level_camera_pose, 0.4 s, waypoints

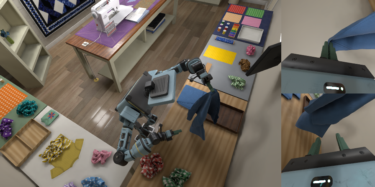R 205 1222 453, 92 24 31, 28 -96 -8, 50. L 415 902 617, 32 14 -94, 36 90 25, 3. Base. Camera 1576, -6 82 56, 100 8 0
R551806363592524531528404492050 L604726404532514406536590525003 B500500500

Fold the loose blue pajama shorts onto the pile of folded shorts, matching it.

L604725404532514406535590525000
